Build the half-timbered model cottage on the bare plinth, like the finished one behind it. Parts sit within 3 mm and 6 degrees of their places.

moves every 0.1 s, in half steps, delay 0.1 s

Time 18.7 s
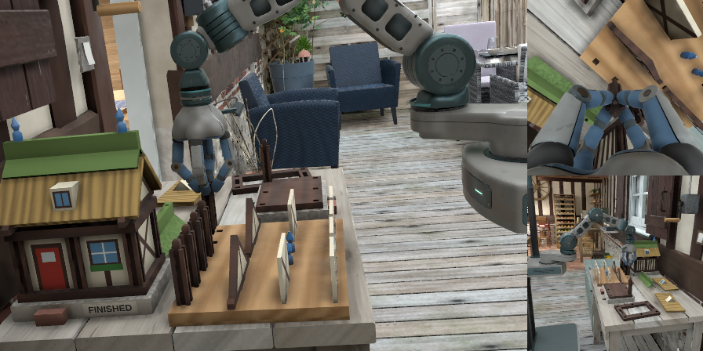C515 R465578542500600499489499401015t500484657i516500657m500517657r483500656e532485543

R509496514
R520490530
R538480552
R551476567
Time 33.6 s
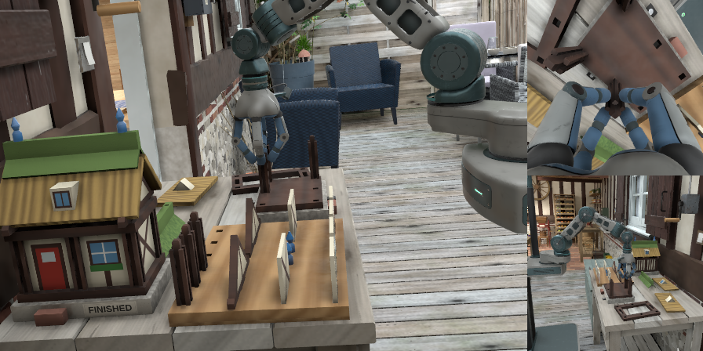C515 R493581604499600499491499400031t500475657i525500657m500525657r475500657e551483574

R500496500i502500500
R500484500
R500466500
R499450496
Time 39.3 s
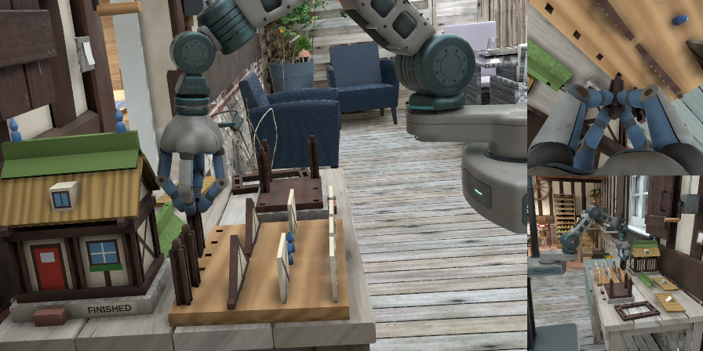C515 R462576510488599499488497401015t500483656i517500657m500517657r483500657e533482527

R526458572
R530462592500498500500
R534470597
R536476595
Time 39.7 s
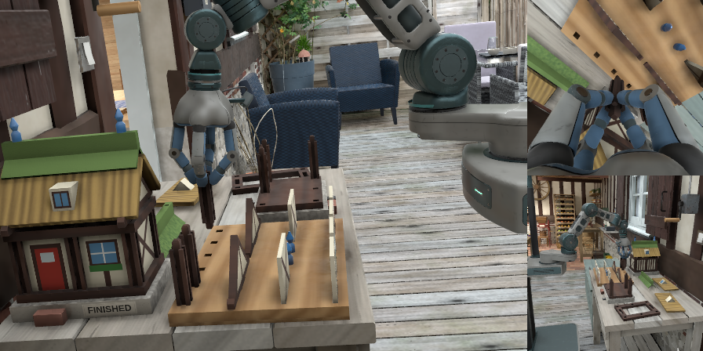C515 R467568526487599498489497401015t500483656i517500657m500517657r483500657e541477535

R538478596
R543480597
R547484594499498498500
R550488591
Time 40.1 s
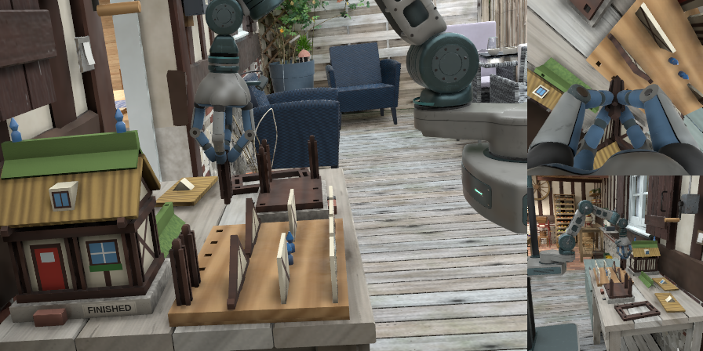C515 R477563549487599498490497401015t500483656i517500657m500517657r483500657e553472548

R553490591e550492547
R557494590
R562498586
R564502582500498500500
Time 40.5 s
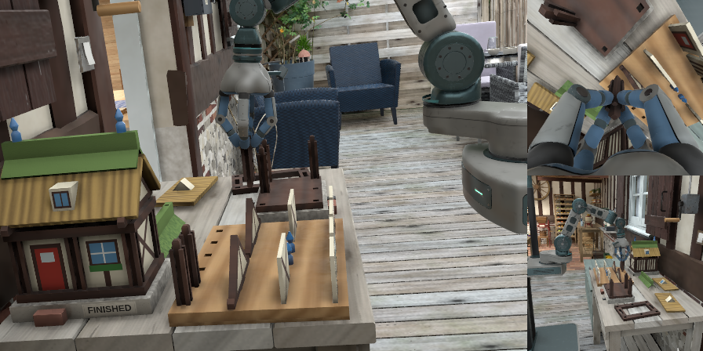C515 R489562568488599498490496401015t500483656i517500657m500517657r483500657e563470558

R567504580
R572508580
R574512576
R575516570
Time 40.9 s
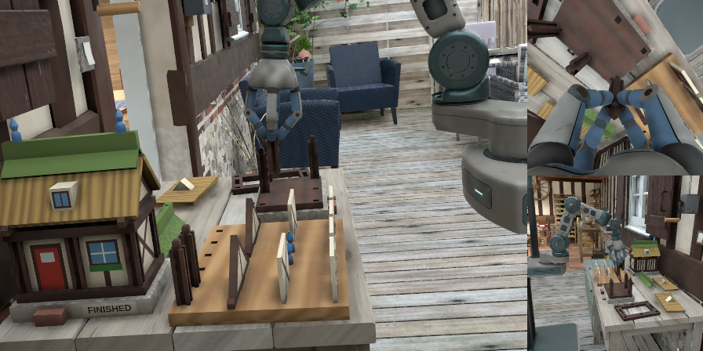C515 R502563583487599498491496400015t500483656i517500657m500517657r483500657e571469563

R578520568
R577528563500498500500
R569534554
R546536537
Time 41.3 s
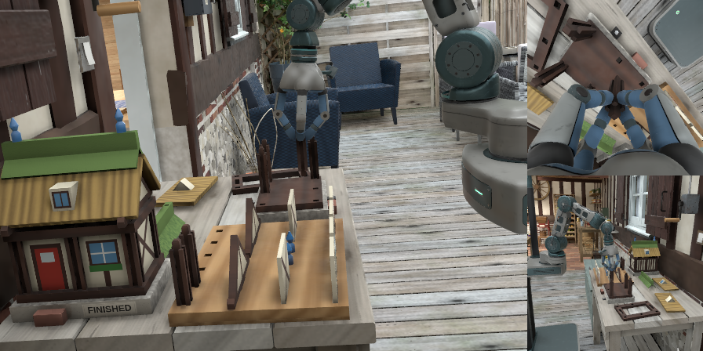C515 R520569599487599497492496400015t500483656i517500657m500517657r483500657e582468570

R523534518
R507522505
R501506502
hold
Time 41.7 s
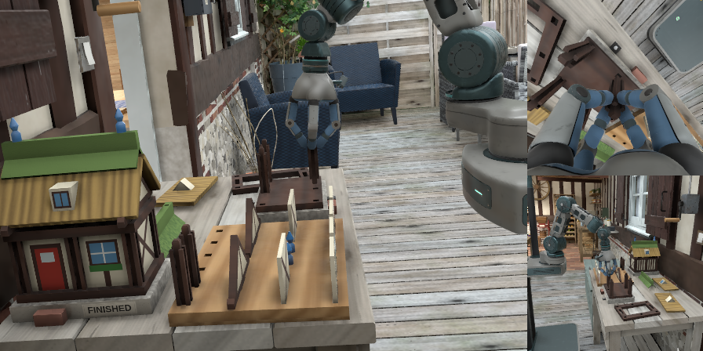C515 R523574601487599497492496400015t500483656i517500657m500517657r483500657e582469572

hold
R500508500
R502518499
R502522499
R500522500
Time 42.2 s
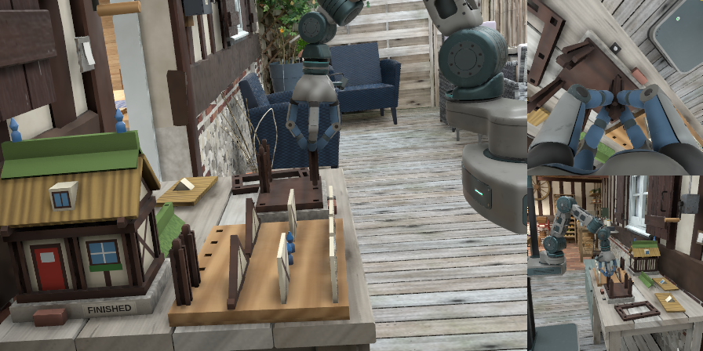C515 R523576601487599497492496400015t500483656i517500657m500517657r483500657e582469572

R500520500
R500516500
R500510500
hold
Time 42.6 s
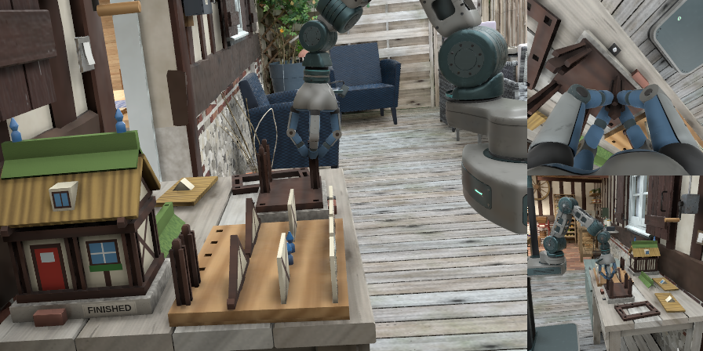C515 R523580601487599497492496400015t500483656i517500657m500517657r483500657e579470574

hold
Rt500509496i485499492m500484491r516499491
Rt500503499i495500498m500494498r506500498
Rt500499500i501500500m500501500r499500500
Rt500497500i503500500m500503500r497500500
Rt500495500i505500500m500505500r495500500
Rt500492500i508500500m500508500r491500500
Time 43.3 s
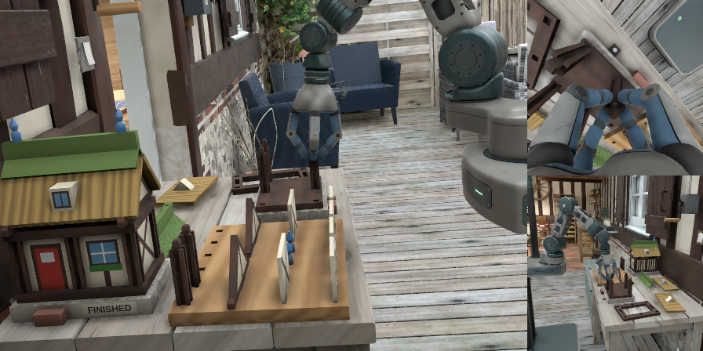C515 R523581601487599497492496400021t500480657i520500657m500520657r480500657e579470574

hold
Rr495500500
R499496498t500499501r499500500
R499482498
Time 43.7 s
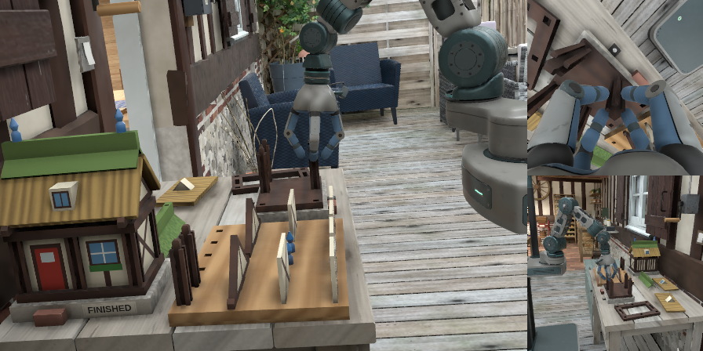C515 R523580601487599497492496400034t500474657i527500657m500527657r473500658e579470573

R499466498
R499452496
R493444488t500498500i502500500m500502500r498500500
R479454463497502500500
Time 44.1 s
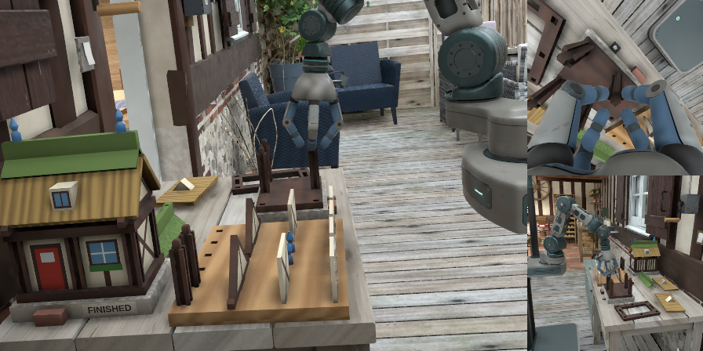C515 R523573601487599498492497400034t500474658i527500657m500527657r474500658e582469571

R463472437498502501500
R452488421
R448498410498500501500
R447502409500500503500
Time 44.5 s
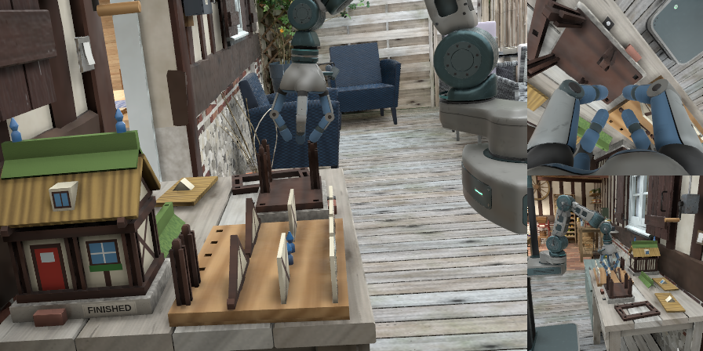C515 R515567587486599497491496400038t500472658i529500657m500529658r472500658e582467565

R447502409500500503500e474500475
R446500407
R447502409500502503500
R444502409
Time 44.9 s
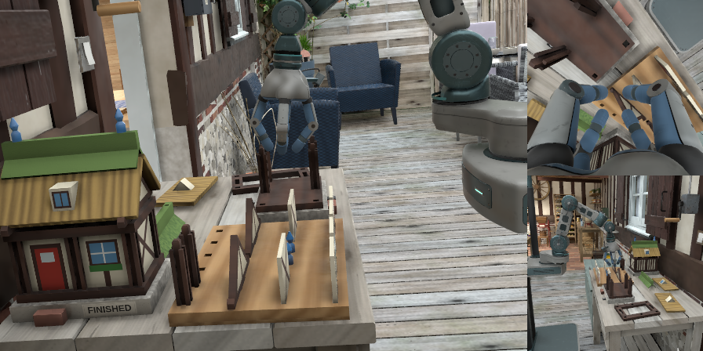C515 R502568564485599497490496401038t500472658i529500657m500529658r472500658e574467557

R447502409498500504500
R445500410
R445500410
R446502407500502503500
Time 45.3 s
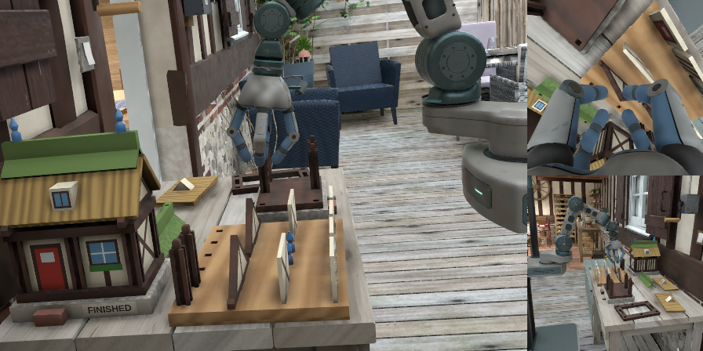C515 R492568547483598497490495401038t500472658i529500657m500529658r472500658e567468551

R446502407
R447500409500500503500
R447500409498500504500
R447502409
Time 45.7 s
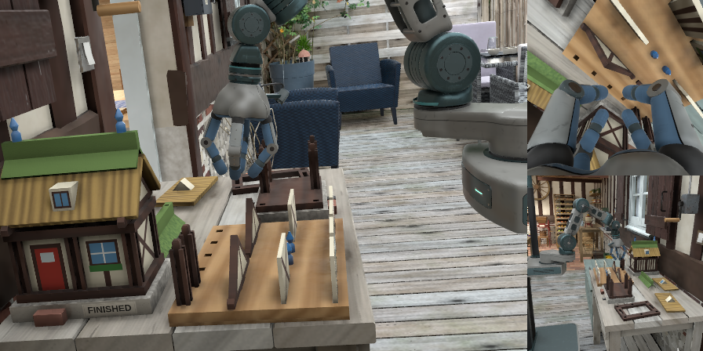C515 R480568527482598497490495401038t500472658i529500657m500529658r472500658e556470542

R447502412500500503500
R445502410500500503500
R447502409500502503500
R448508413500502506500
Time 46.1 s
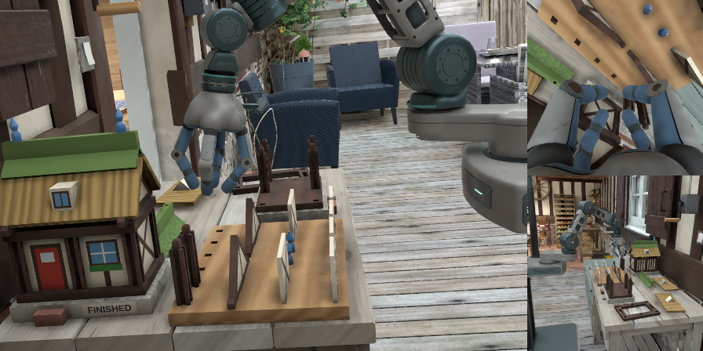C515 R469568507480598496489494401038t500472658i529500657m500529658r472500658e546473530

R452518421
R466524447
R481526471
R494516492
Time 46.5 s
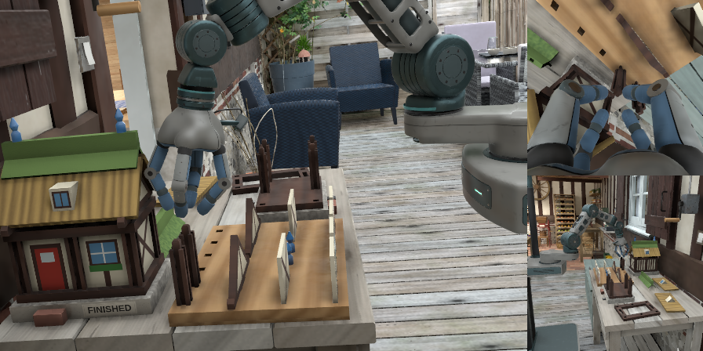C515 R460573493478598496489494401038t500472658i529500657m500529658r472500658e536480518

R499506498
hold
hold
hold
R501514502
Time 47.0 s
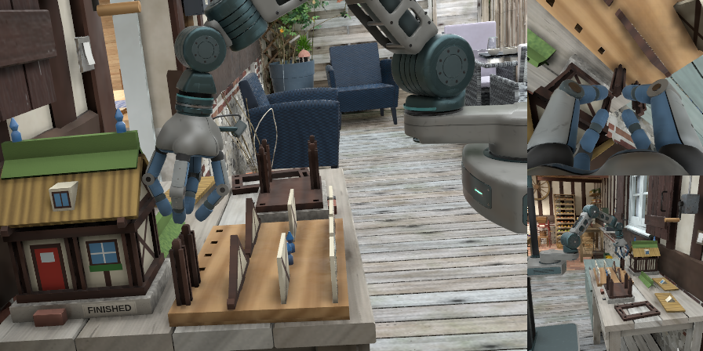C515 R460574492478597496489494401038t500472658i529500657m500529658r472500658e535480518

R501528502
R500538500
R500540500498498501500
R501538502e490516503
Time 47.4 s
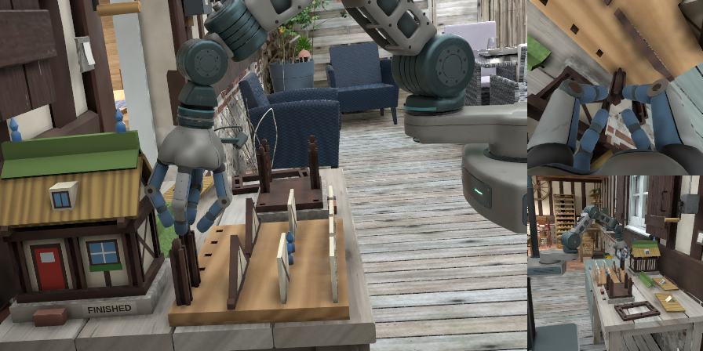C515 R460581492478597496489493401038t500472658i529500657m500529658r472500658e533482518

R501530502e493516504
R500516500
hold
hold
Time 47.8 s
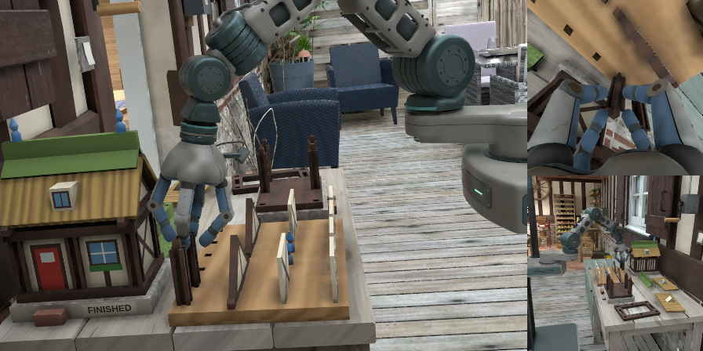C515 R460585492478597495490493401038t500472658i529500657m500529658r472500658e532485518

Rt500507500i495500500m500494500r506500500
Rt500513500i489500500m500488500r513500500
Rt500513500i489500500m500488500
Rt500506500i489500501m500488500r511500500
Ri495500500m500499499r501500499
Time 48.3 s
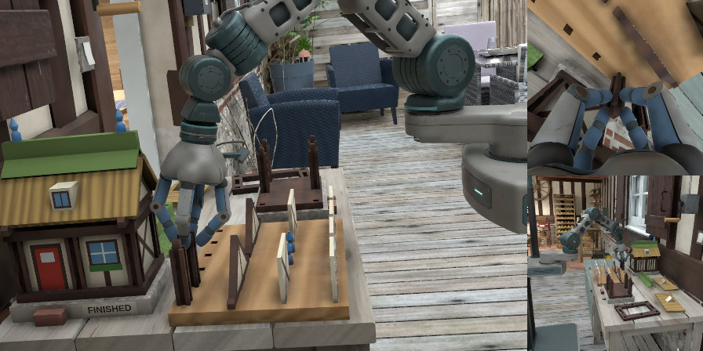C515 R460585493478597495490493401018t500483658i520500657m500520658r481500658e532485518

Rt500505498i496500498m500494497r507500497
Rt500512494i488500492m500486492r515500491
Rt500516492i482500489m500479489r522500488
R500498500m500480489
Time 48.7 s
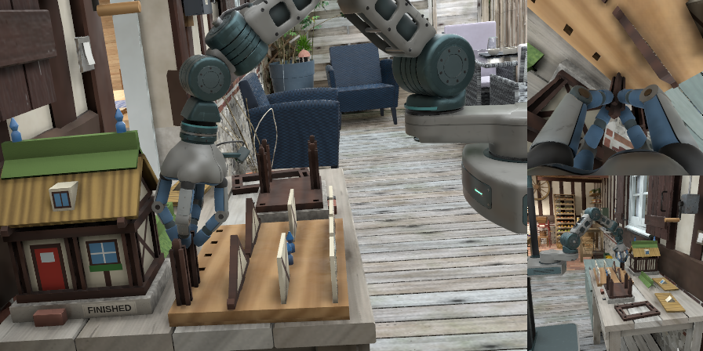C515 R460585493478597495490493401016t500484658i518500657m500518658r483500658e532485518

R500486500
R500472500
R500464500t500515492i482500490m500480489r521500488
R500466500
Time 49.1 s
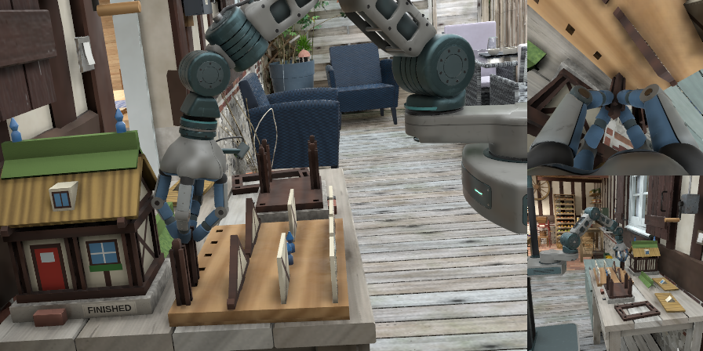C515 R460582493478597495490493401015t500484658i518500657m500517657r483500658e534483518

R500480500r522500488
R498492501t500516491i481500489m500479488
Rr522499487
Ri480499488
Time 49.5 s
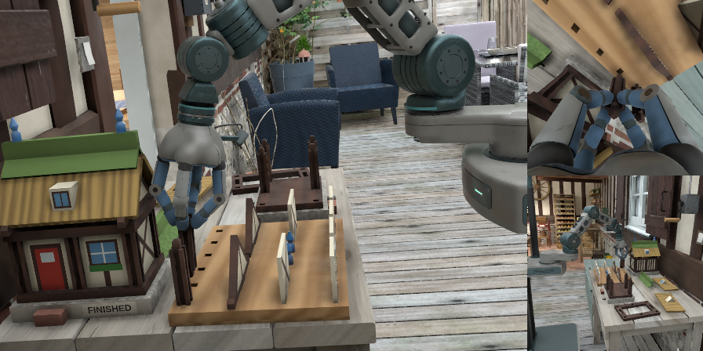C515 R460578493477597495490493401014t500484658i517500657m500517657r483500657e535482519

hold
hold
R509484505
R518468519
R530456548
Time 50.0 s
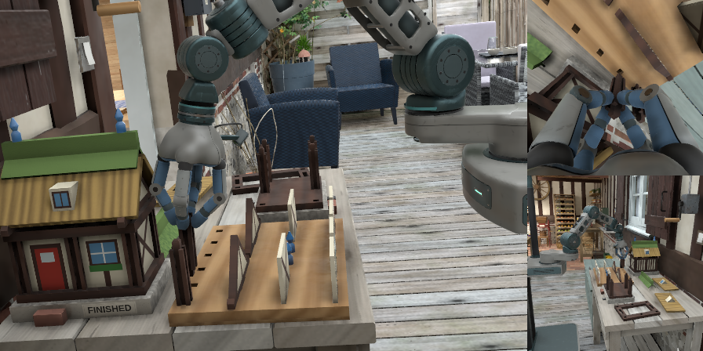C515 R461576493478597495490493401014t500484657i517500657m500517657r483500657e537480520

R536454577502500499500
R537458594
R537464600i481499489m499479488r522499487
R535470601
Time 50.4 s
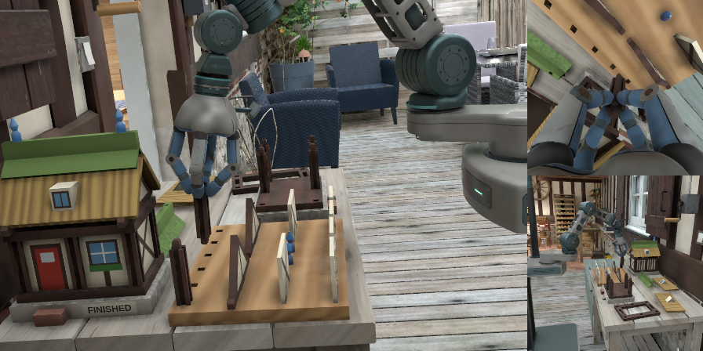C515 R468567510477597496490494401014t500484657i517500657m500517657r483500657e548473532

R535472604500500497500
R536478605
R536482605500498497500i481499489m499479488r522499487
R536486605i481499489m499479488r522499487
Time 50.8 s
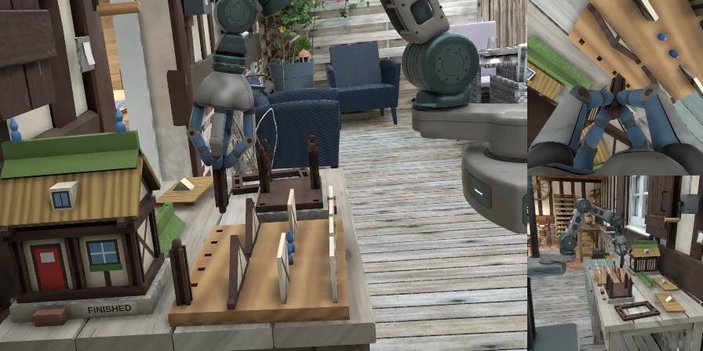C515 R476561533478598496490494401014t500484657i517500657m500517657r483500657e557469544

R536490605502500499500i481499489m499479488r522499487
R538496607i481499489m499479488r522499487
R538502607502500499500i481499489m499479488r522499487
R536510605i481498489m499479488r522498487
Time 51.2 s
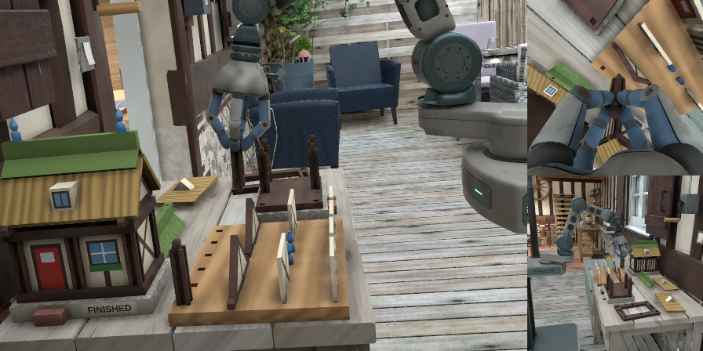C515 R483560553479598496491494401014t500484657i517500657m500517657r483500657e563468551

R535520601500500497500i481498489m499479488r522498487
R531538589i481498489m499479488r522498487
R524554572502500499500i481498489m499479488r522498487e496516542
R516556544i481498489m499479488r522498487e492516531
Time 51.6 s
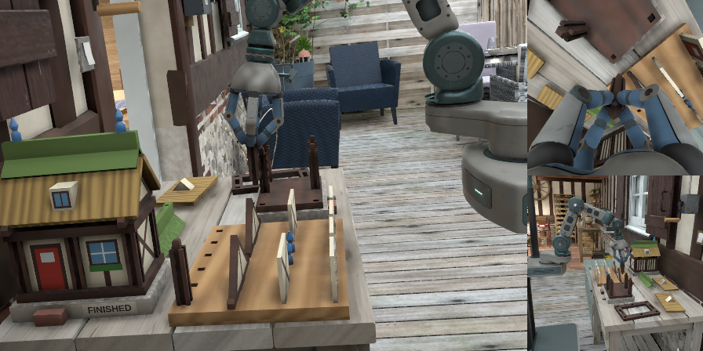C515 R490566576480598496491494401014t500484657i517500657m500517657r483500657e565471563

R508544519i481498489m499479488r522498487
R500524503i481498489m499479488r522498487
Ri481498489m499479488r522498487
R500500500i481498489m499479488r522498487
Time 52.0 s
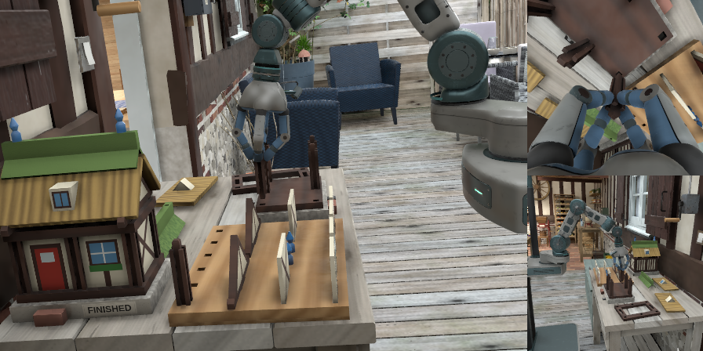C515 R492574580481598497491495401014t500484657i517500657m500517657r483500657e564472565

Ri481498489m499479488r522498487
Ri481498489m499479488r522498487
R498508501i481498489m498479488r522498487
R498516501500498500500i481498489m498479488r522498487
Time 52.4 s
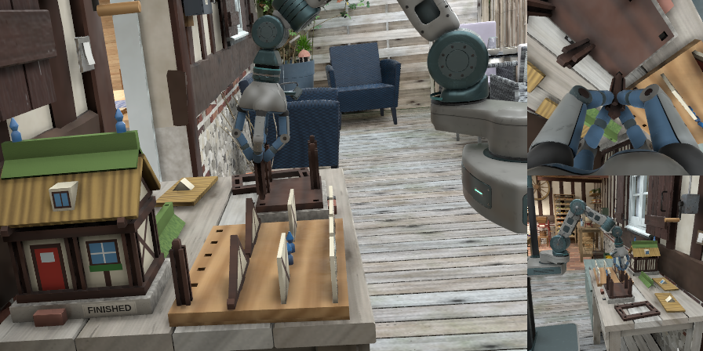C515 R492574580480598497491495401014t500484657i517500657m500517657r483500657e563472565

R498522501i481498489m498479488r522498487
R500522500i481498489m498479488r522498487
R500520500i481498489m498479488r522498487
R500516500i481498489m498479488r522498487
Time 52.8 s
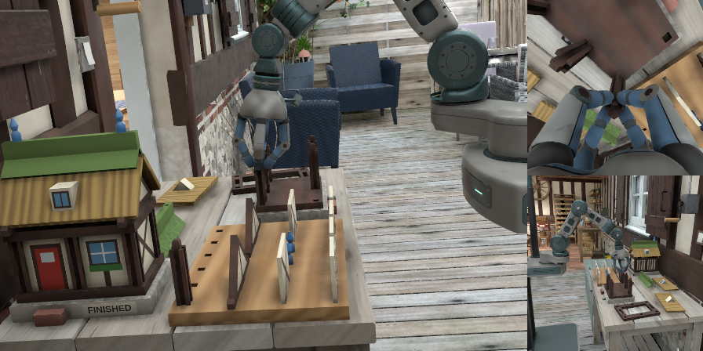C515 R492579580481598497492495400014t500484658i517500657m500517657r483500657e561474565

R500510500i481497489m498479488r522497487
Ri481497489m498479488r522497487
Ri481497489m498479488r522497487
Ri481497489m498479488r522497487
Rt500512494i485498492m499484492r517498491
Rt500504498i495499497m499494497r506499497
Rt500499500i501500500m500501500r499500500
Rt500497500i503500500m500503500r497500500
Rt500495500i505500500m500505500r495500500
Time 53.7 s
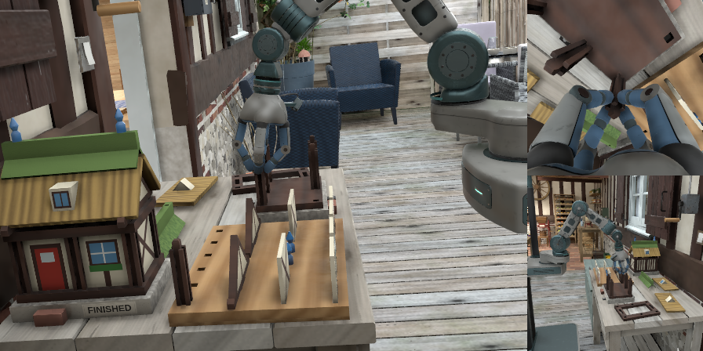C515 R492580580480598497492495400017t500482658i519500657m500519657r482500658e560474566

Rt500490499i510500500m500509499r491500499
Ri507500501m500507500
Rt500495500i504500501m500504500r495500500
R500498500t500499500r499500500
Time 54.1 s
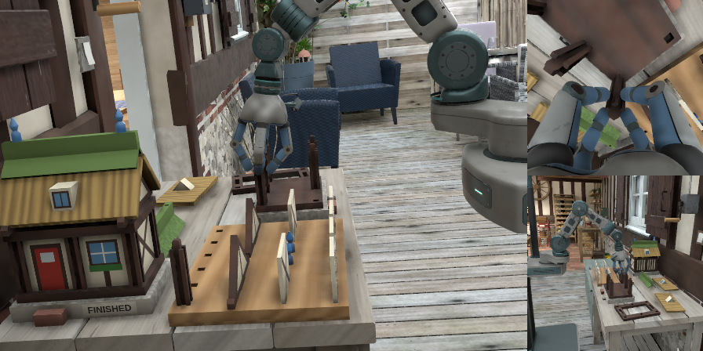C515 R492580580481598497492495400034t500473657i527500657m500526657r474500657e560474566

R500482500
R499462498t500501500
R499448493497502500500
R494444484497508500500t500499500i502500499m500502500r498500500
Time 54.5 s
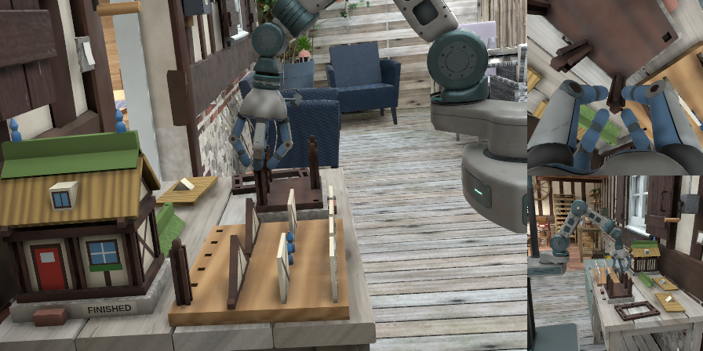C515 R492576580480598497492495400035t500473657i527500658m500527657r473500657e562473565

R488456461496518501500t500498500i502500500
R479474434493528504500
R473490418490534503500
R473498415490536503500
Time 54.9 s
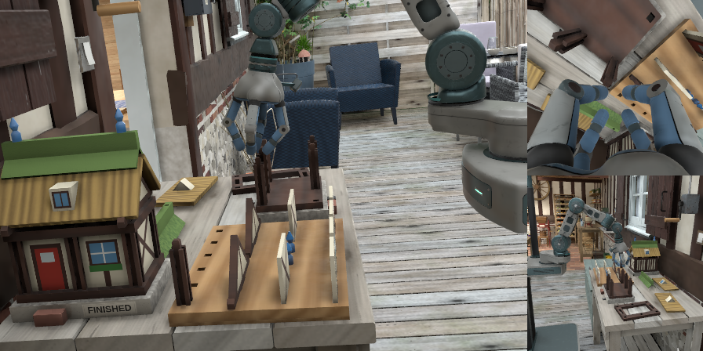C515 R488567570478597496476490403038t500472657i528500658m500528657r472500657e565470558

R473502415490536503500
R472502414488536505500
R472502414487536503500
R472502414487536503500
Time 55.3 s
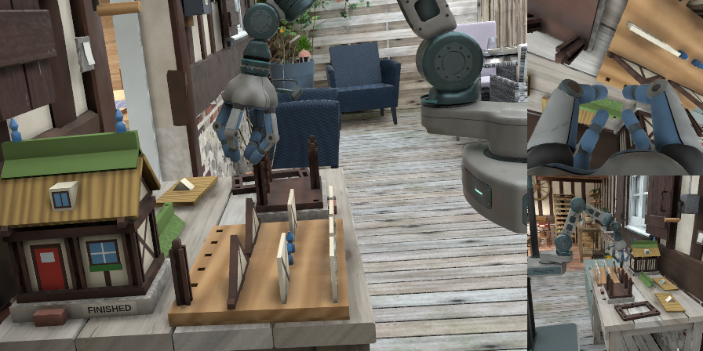C515 R483567554475597494455483413038t500471657i529500658m500528657r472500657e562469552

R472502414487536503500
R473502415487536503500
R473500415487536503500
R473500415487536503500
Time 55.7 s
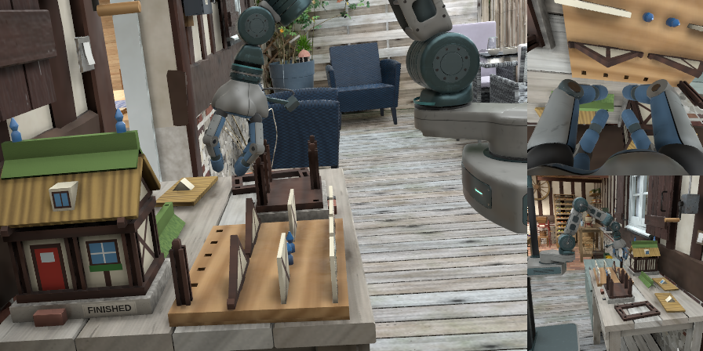C515 R477568533471595493431473433038t500471657i529500658m500528657r472500657e557469542

R472502414487536503500
R472502414487536503500
R472502414484536503500
R473500415484536503500e476510462
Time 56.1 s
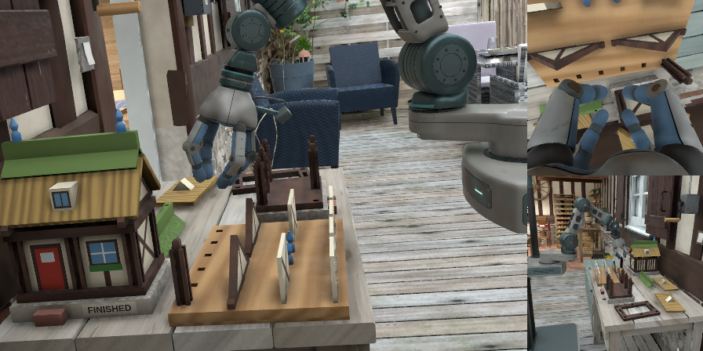C515 R471568514467594492417466456038t500471657i529500658m500528657r472500657e552470533

R473500418484534503500
R473502415484534503500
R472502414484534503500
R472502414484534503500
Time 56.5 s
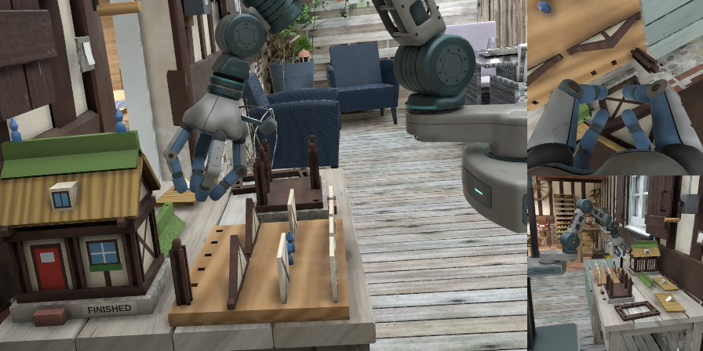C515 R465568496463592490409462484038t500471657i529500658m500528657r471500657e547472523

R475508417484534503500
R476516421484532503500
R482526444488522502500
R490528472493512501500
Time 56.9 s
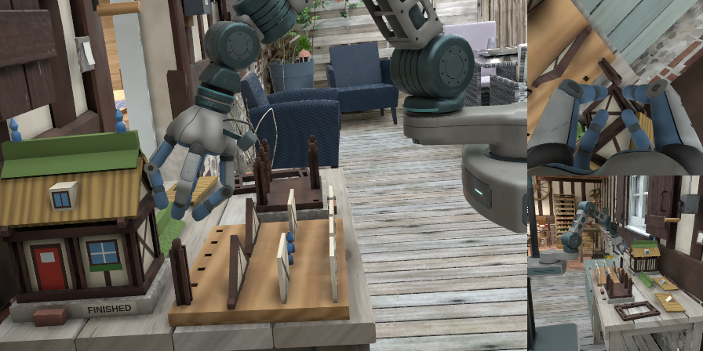C515 R460570480460591489409460508038t500471657i529500658m500528657r472500657e542474514

R496518493
R500506497
R502500499500500500500
hold
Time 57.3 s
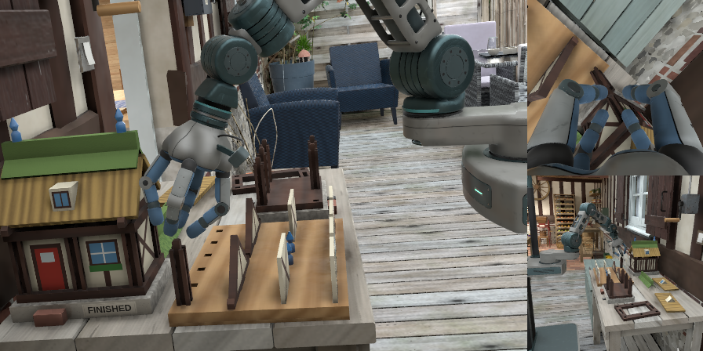C515 R459574476459590489409460514038t500471657i529500658m500528657r472500657e540476511

R500502500
R500514500
R500528500
R498538501
R498542501
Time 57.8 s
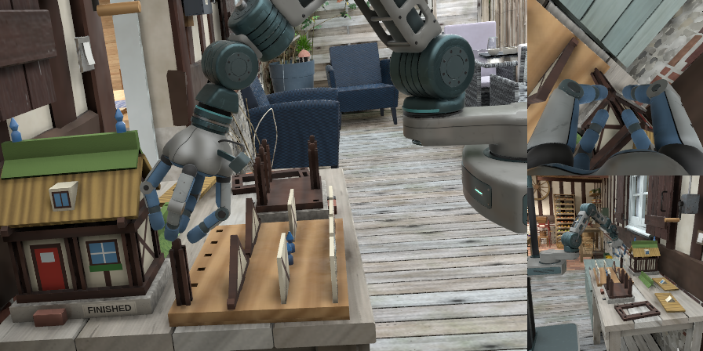C515 R458578476459590489409461514038t500471657i529500658m500528657r472500657e538478510

R500538500
R500530500
R500516500
hold
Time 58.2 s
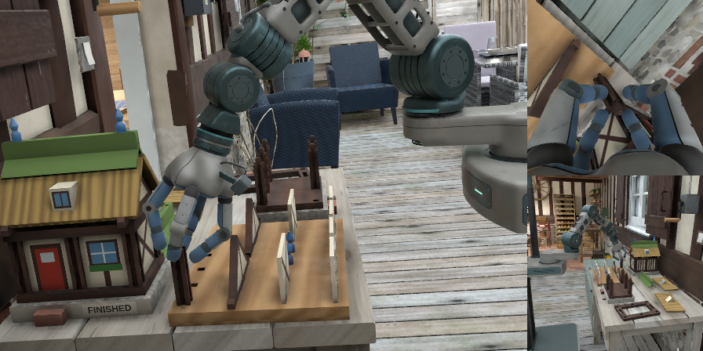C515 R458585476459591489409461514038t500471657i529500658m500528657r472500657e535481508

R500500500
Rt500506500i494500500m500495500r505500500
Rt500512500i488500500m500489500r511500500
Rt500512500i487500500m500489500r511500500
Rt500511500i488500500m500488500r512500500
